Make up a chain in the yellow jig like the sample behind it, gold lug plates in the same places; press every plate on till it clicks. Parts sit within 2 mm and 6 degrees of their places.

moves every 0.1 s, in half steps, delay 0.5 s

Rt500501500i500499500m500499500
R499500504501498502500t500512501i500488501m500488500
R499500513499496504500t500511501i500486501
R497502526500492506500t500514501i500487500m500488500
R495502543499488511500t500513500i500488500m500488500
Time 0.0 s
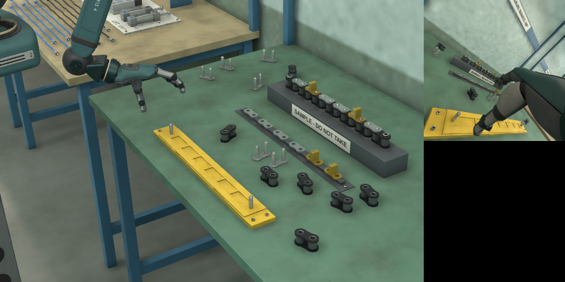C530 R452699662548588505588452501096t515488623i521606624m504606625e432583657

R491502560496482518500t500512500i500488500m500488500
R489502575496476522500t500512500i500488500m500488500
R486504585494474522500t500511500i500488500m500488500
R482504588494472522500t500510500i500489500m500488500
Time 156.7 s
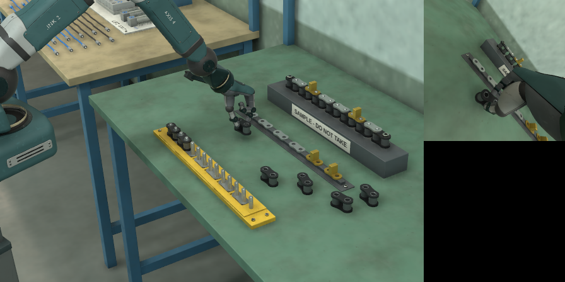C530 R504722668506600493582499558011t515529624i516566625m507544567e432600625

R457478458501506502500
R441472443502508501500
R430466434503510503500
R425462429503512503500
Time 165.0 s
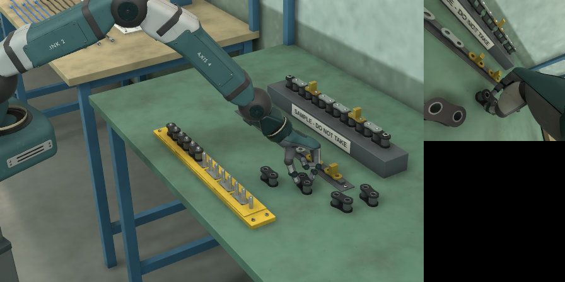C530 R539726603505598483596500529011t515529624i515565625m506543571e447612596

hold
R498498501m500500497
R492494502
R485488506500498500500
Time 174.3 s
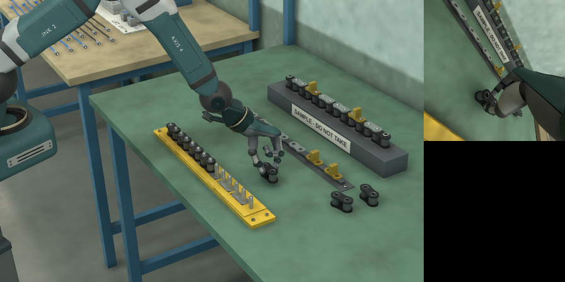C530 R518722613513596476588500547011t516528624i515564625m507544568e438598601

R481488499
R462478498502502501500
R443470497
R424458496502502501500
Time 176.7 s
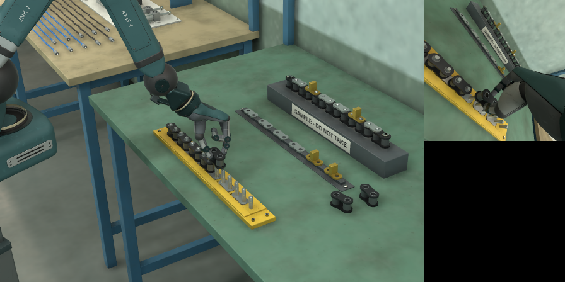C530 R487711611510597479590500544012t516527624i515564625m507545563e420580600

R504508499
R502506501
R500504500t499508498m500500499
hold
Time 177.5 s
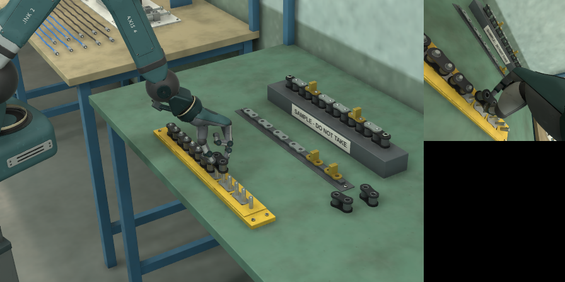C530 R489714611512597478589500546012t516527624i515564625m507545563e423582600

R500526500
R501534502
R499532502
R500522500t500506499i501494499
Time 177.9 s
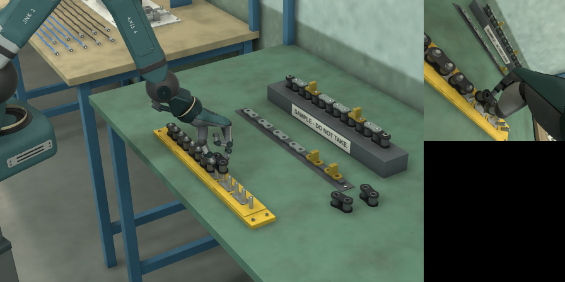C530 R489715611512597478589499546012t515528624i515564625m507545563e424583600

Rt500502500i500498500
R500500500t500499500i500501500
R500496500t500497500i500503500
Rt500495500i500505500
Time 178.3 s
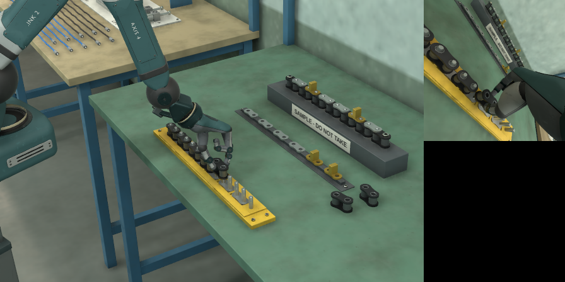C530 R489720611512597478589500546012t515528624i515564625m507545563e427586601

Ri500504500
Rt500498500i500504500m500499503
Rm500499506
Rm499500507
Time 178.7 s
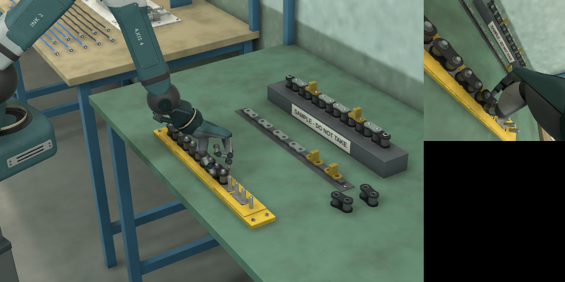C530 R489722611512597478589499546014t515526624i515565625m507545563e429588601

R500498500t500499500i500502500m499500506
R500490500m500500506
R502480499m500500502
R510466497m500500502
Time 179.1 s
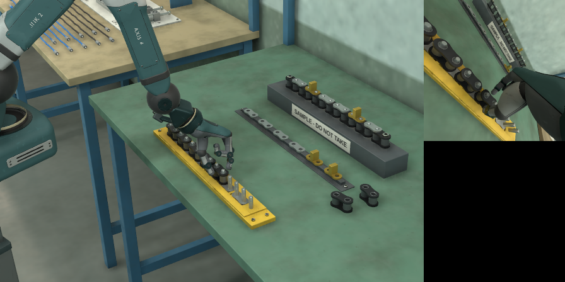C530 R489722611512597478589499546020t515522624i515570625m507544564e429587601

R525458493498500501500m500500502
R553468488496500499500t501499500
R580484480495500497500
R597498476495500497500
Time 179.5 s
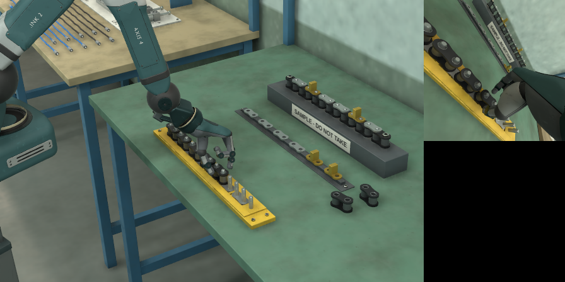C530 R489721611512597478589500546022t515522624i515573625m506544571e428587601

R602504472493500496500
R602506472493498496500
R604508472495498495500
R605508474495500495500
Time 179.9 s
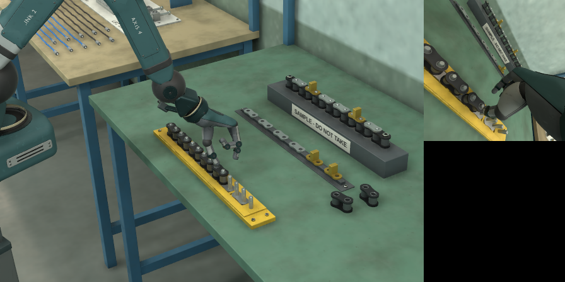C530 R496714609513596476589500546022t515521624i515573625m506543574e426585599

R605508474495498495500
R604508472493498496500
R602510472495498495500
R603510474494498493500
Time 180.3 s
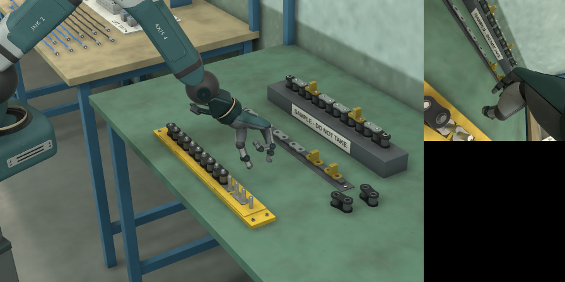C530 R515715604514595472588500547023t515521624i515573625m506543574e433591598

R605508474494496493500
R603508474493496496500
R599510475495498495500
R585514479495498495500
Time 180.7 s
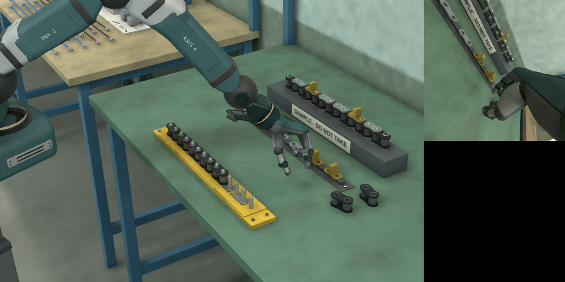C530 R537716598516593468588501548023t515521624i515573625m506543574e442603595

R570518483497498495500
R547518489497498495500
R528516495
hold
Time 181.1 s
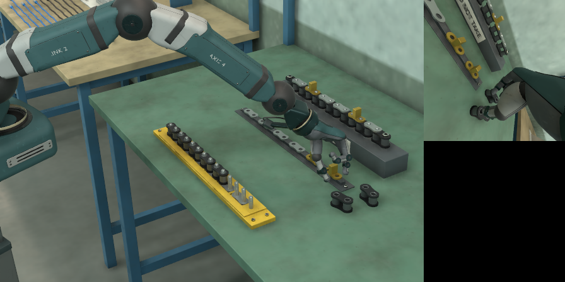C530 R558718593519591464587501549023t515521624i515573625m506543574e450621593

R504502499
hold
hold
R501508502
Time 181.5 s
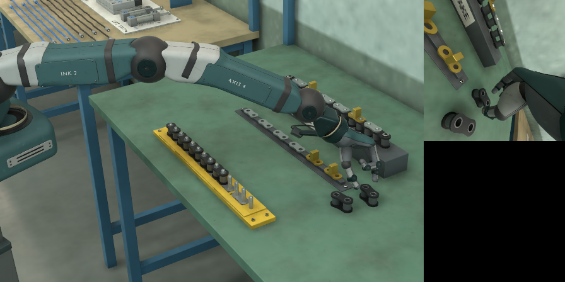C530 R573721589521590462587501550023t515521624i515573625m506543574e455643591

R501516502t500505500i500495500
R499522502
R500520500i500494500
R500512500t500504500i500494500
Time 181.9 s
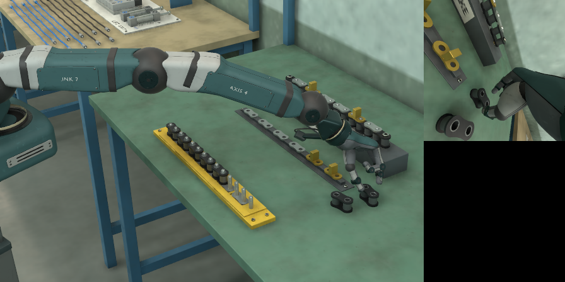C530 R574722588522590462586500550023t515521624i515573625m506543574e455648591

Ri500494500
Rt499503500i500494500
Rt499500500i500497499
Rt500505499i501494498m500500499
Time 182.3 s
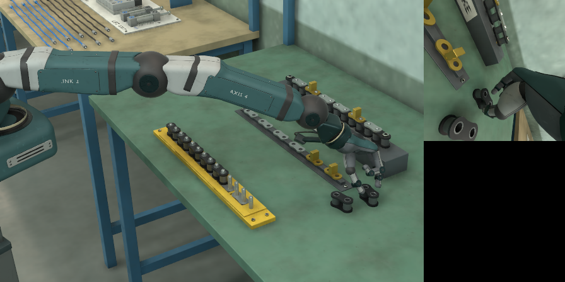C530 R574726589522590462586500550017t516525624i515569626m506543574e455651591

Rt501509498i502491497m500500497
R500496500t501511497i501490497
R500490500t501512497i501490497m500500497
R501476502m500500497
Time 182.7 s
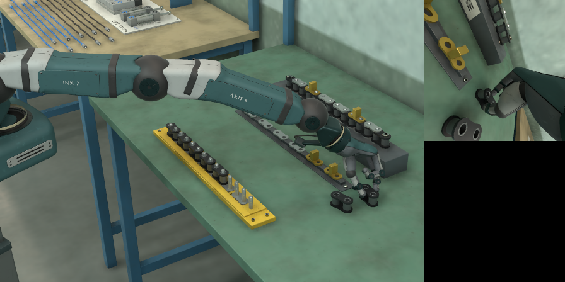C530 R574727589522590462586500550013t515526624i515565626m506543574e455652591

R500468500m500500497
R500474500m500500497
R498490501501502502500
Rm500500497
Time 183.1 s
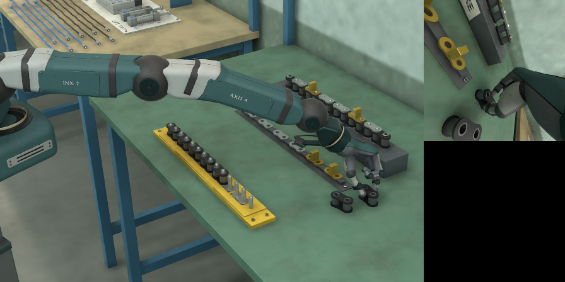C530 R574726589522590462586500550012t515527624i515563625m507544572e455651591

R500498500500500500500
R500498500m500500497
hold
R498498501m500501498
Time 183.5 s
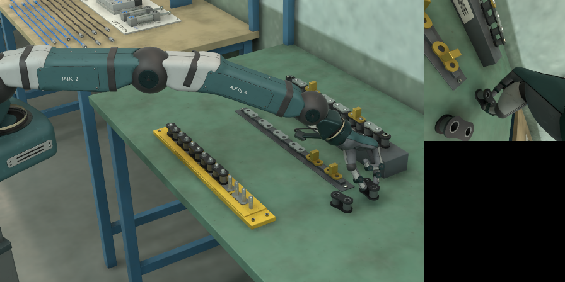C530 R574722589522590462586500550012t515527624i515563625m507544569e455647591

R492494500
R480486501
R459474503
R439464504
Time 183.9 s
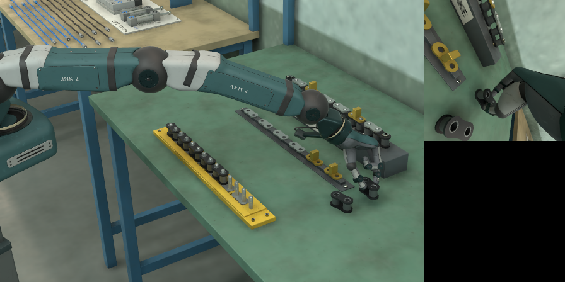C530 R574722589522590462587500550012t515527624i515563625m507544565e455647591

R415464507
R396474507
R388492508501498502500
R386508506
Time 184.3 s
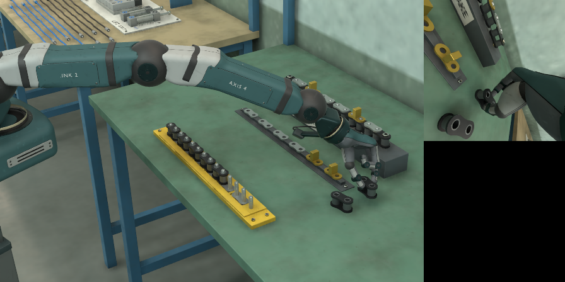C530 R572720589522590462586500550012t515527624i515563625m507545564e454636592

R386522506
R392530506
R408536506
R431536504499498502500
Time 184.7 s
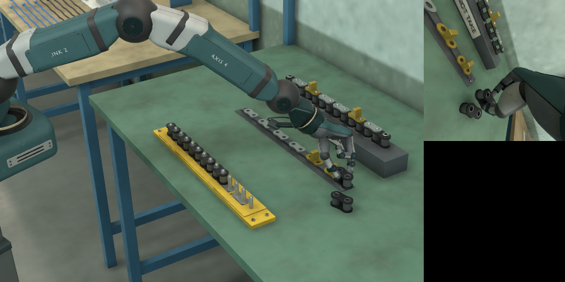C530 R554714591523590462586499551012t515527624i515563625m507545564e446611592

R461532502
R482528501
R494518500
hold
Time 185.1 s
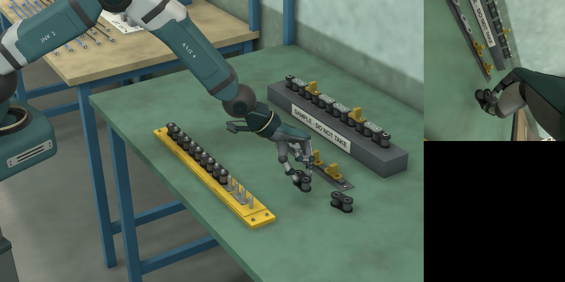C530 R533717592523590463586499551012t515527624i515563625m507545564e441602593

hold
hold
R502502499
R502508499
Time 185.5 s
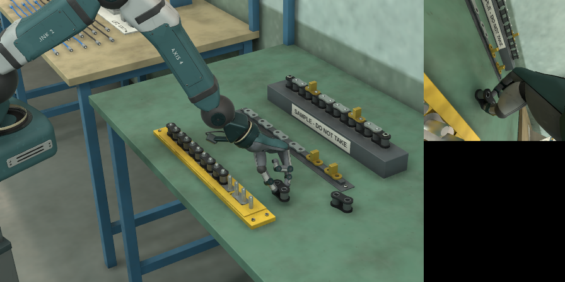C530 R523725593523590463585500552012t515527624i515563625m507545564e441602593

R500508500
R500506500t501508498i501493498m500500499
Rt500503500i500498500
R500498500t500499500i500501500m500500501
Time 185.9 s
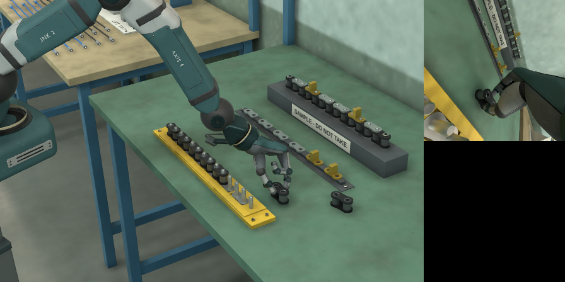C530 R523725592523590463585500552012t515527624i515563625m507545564e441602593

R500496500t500497500i500503500m500500501
Rt500495500i500505500
Rt500493500i500508500m500501503
Rt500497500i500506500m500499507
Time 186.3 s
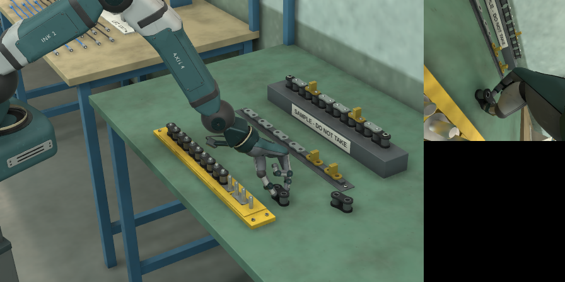C530 R524727592523590462585500552012t515527624i515564625m507545563e442603593

Rm500498508
Rm499499506
R500498500t500501500i500499500m499500504
R500488500
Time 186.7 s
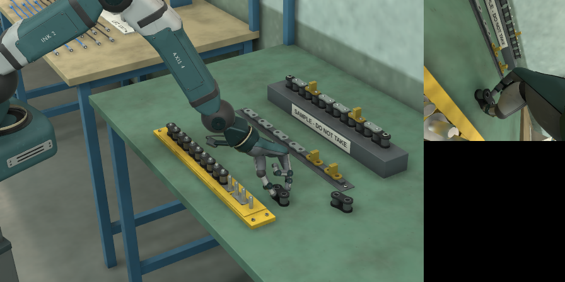C530 R524726592523590462585500552019t515523624i515568626m507545564e442603593

R500480500502502499500
R500480500507506502500
R502486499510512506500
R502492499510510506500
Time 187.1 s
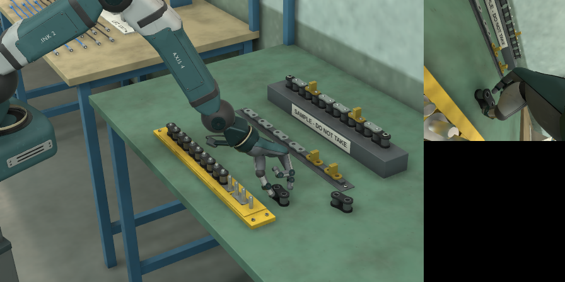C530 R524726592523590462585500552022t515521624i515573625m506543572e442602593

R502496499507508504500
hold
hold
hold
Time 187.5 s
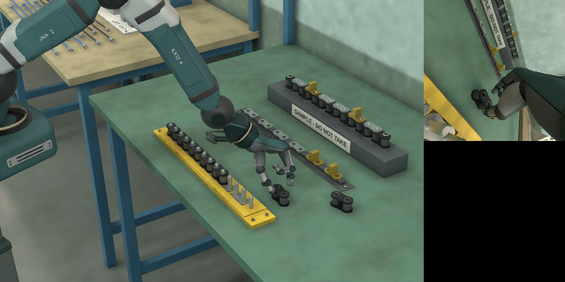C530 R524723592521591464587500549022t515521624i515572625m506543574e440600593

R498508499
R498518499t500505500i500495500
R498522499
R499520498t500505500i500495500
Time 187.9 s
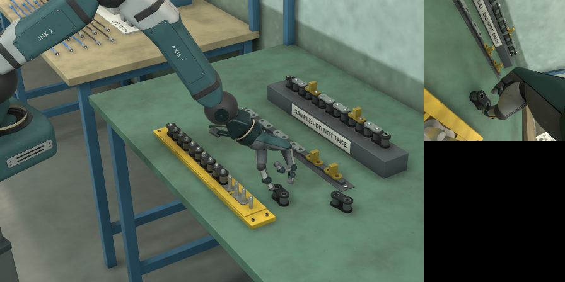C530 R524722592517593467589500545022t515521624i515572625m506543574e440600593

R500512500t500504500i500494500
Rt500504500i500494500
Rt500499500i500494500
Rt500503499i500496499
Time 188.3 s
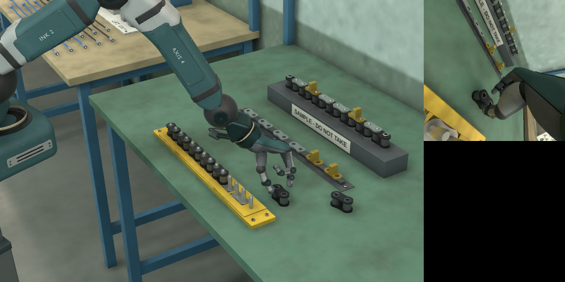C530 R523725592517593467589500545018t515524624i515570626m506543574e441601593

Rt501508498i501493497m500500497
Rt501510498
R499496498t501510498i501492498m500500497
R500490500m500500497
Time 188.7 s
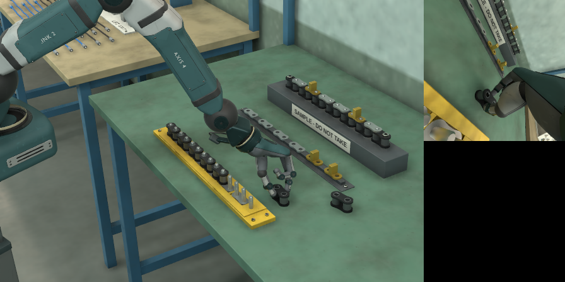C530 R524727592517593467589500545013t515526625i515564626m506544574e442603593

R500478500m500500497
R500470500m500500497
R500474500
Rm500500497
hold
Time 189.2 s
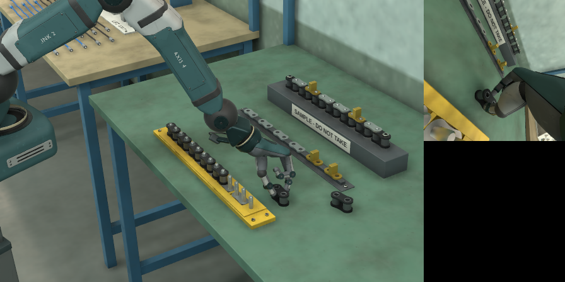C530 R523726592517593467589500545011t515528624i515564626m506544570e442602593

Rm500500497
hold
R492494500m500501498
R482488503
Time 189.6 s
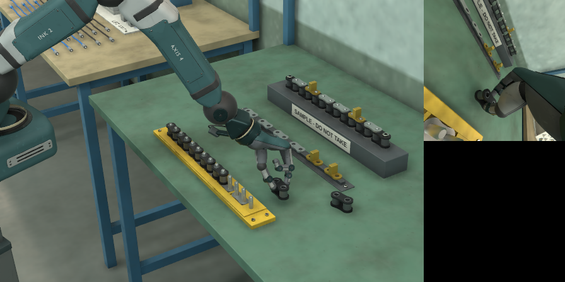C530 R523722592517593467589500545011t515528624i515564626m506544568e440599593

R465476507500498500500
R447468512498496499500
R429456515498494499500
R417452516498494499500
R417458516498494501500
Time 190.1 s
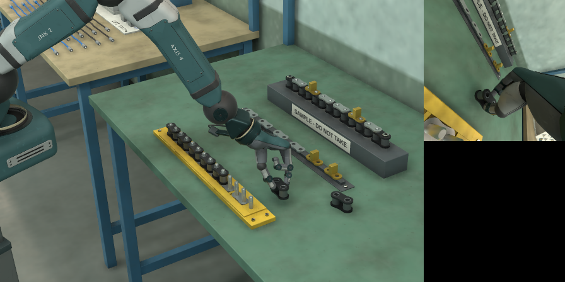C530 R523721592517593467589500545012t515528624i515564626m506544564e439599593

R423470515498494501500
R439486512498494501500
R455500508
R476508504
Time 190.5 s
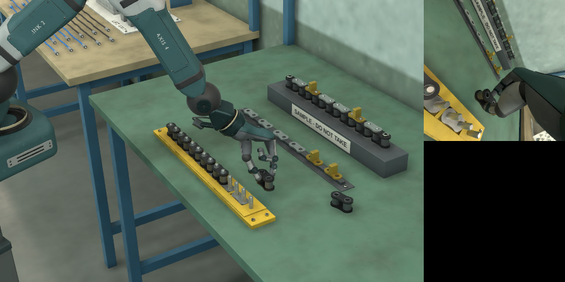C530 R511714595519592467588499548012t515528624i515564626m506545563e429587594

R492510500
R500508500
R500506500
hold
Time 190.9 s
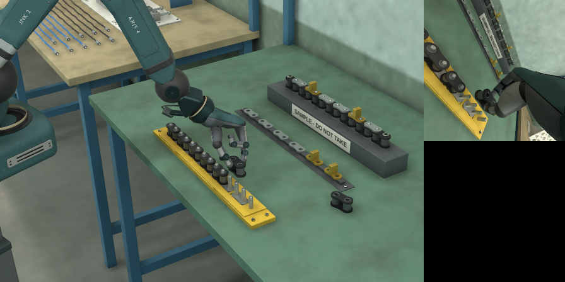C530 R496709598521592466586499552012t515528624i515564626m506545563e422581595

R500502500
hold
hold
hold
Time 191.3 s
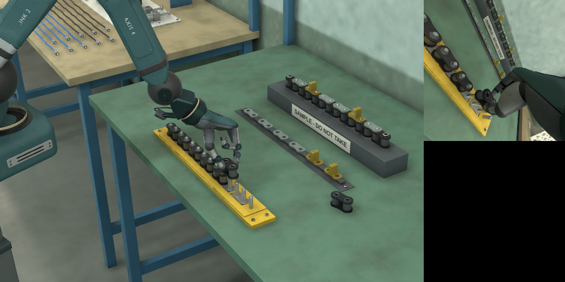C530 R494710598521592467585500552012t515528624i515564626m506545563e422581595

R504506499
R510512497
R512514497
R509510495t499509498m500500499
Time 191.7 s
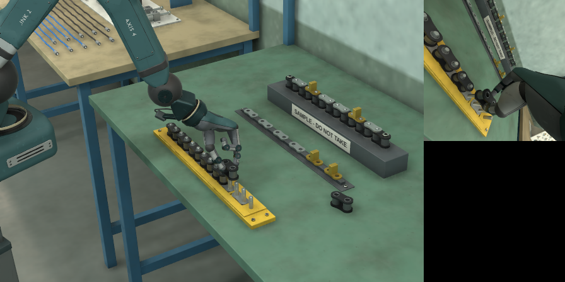C530 R494711598521592467585500552012t515528624i515564626m506545563e423582595

R503508497
R500506500
hold
R500504500
hold
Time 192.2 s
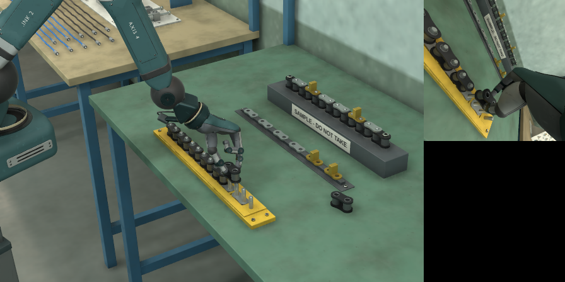C530 R496713598520592466586500552012t515528624i515564626m506545563e425583595

hold
R500500500
R500496500t502508498
R498488501
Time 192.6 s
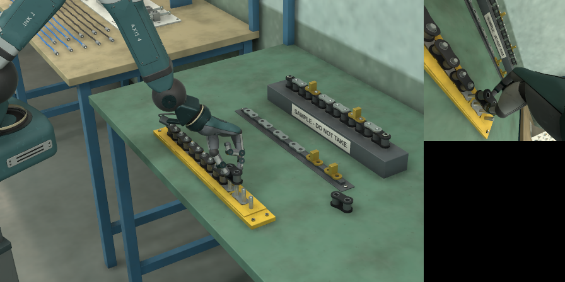C530 R496714598521592466586500552012t514528624i515564626m506545562e426584595

R498482501
R500482500
R500488500
hold
hold
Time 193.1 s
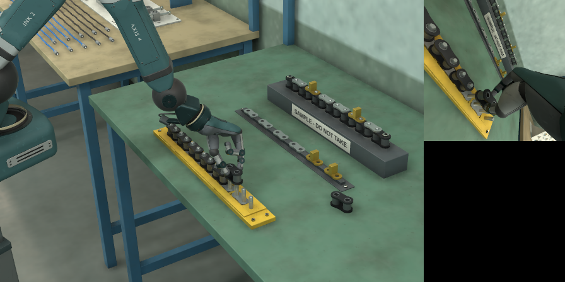C530 R497714597520592466586500552012t514528624i515564626m506545562e426584595

R500498500
hold
hold
hold
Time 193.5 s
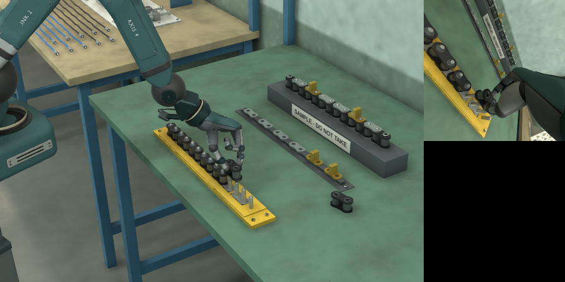C530 R496711597520592466586500552012t515528624i515564626m506545562e424582595

R496506501502502499500
R494514502
R498514501502502499500
R504510499
R505508497
R501508498
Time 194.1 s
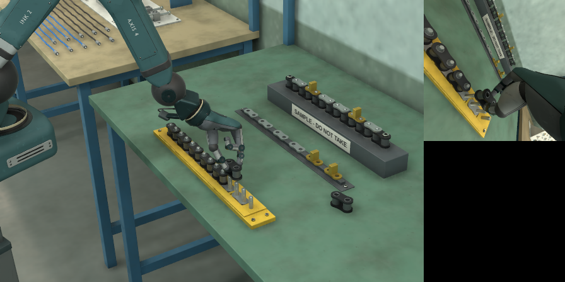C530 R496711598520592466586500552012t515528624i515564626m506545562e424582595

hold
hold
hold
R500506500
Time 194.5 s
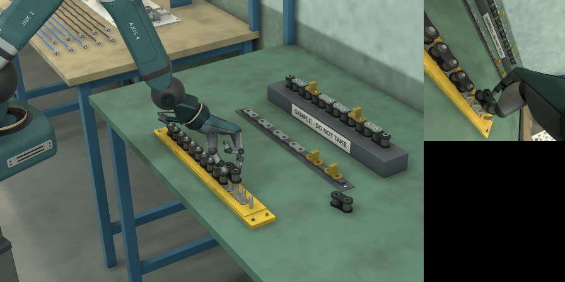C530 R496713598520592467586499550012t515528624i515564626m506545562e426584595

R500514500t499508498
R500526500
R500534500
R500532500
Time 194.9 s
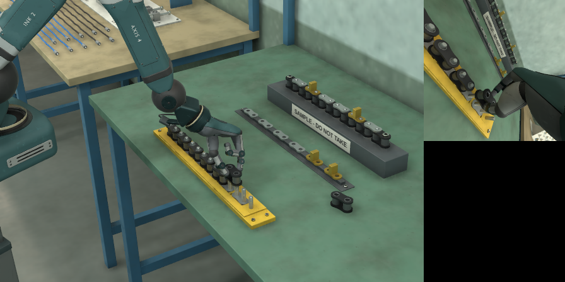C530 R496714597520592467586499550012t515528624i515564626m506545562e426584595

R500522500t500506498i501493498
Rt500502500i500498500
R500500500t500499500i500501500
R500496500t500497500i500503500
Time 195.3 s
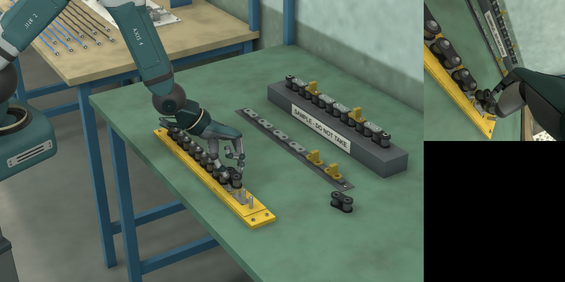C530 R496718597520592467586499550012t515528624i515564626m506545562e430588595

R500496500t500495500i500505500
Rt500494500i500507500m500499505
Rt500497500i500505500m500499506
Rm500500507
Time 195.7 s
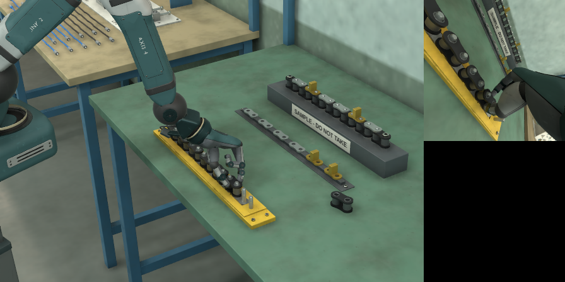C530 R496722597520592467586499550013t515527624i515565626m506545562e432590595

Rm500500506
R500498500t500496500i500503500m500500502
R500490500m500500502
R504478499m500500502
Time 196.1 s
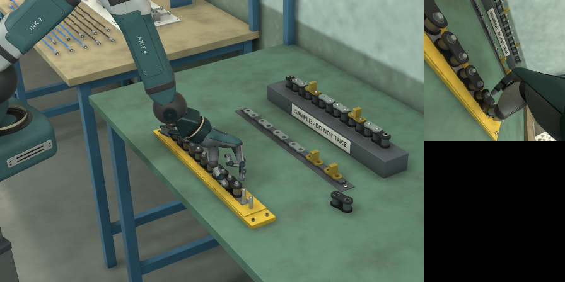C530 R496722597520592467586499550020t515523624i515570626m506544563e431589595

R517462495503504497500
R537456490505510497500m500500502
R566470482511516493500
R591490475514520490500
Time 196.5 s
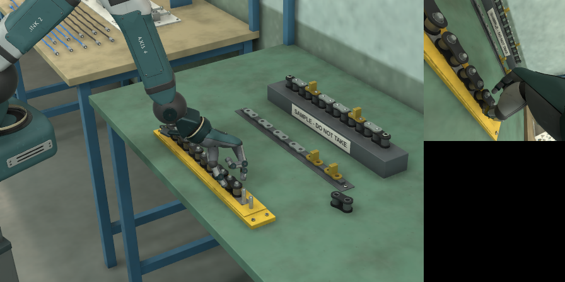C530 R496722597520592467586499550023t515521624i515573626m506544571e431589595

R606504471515522488500m500500501
R612510472515520488500
R612512472515520486500
R610514470514518484500
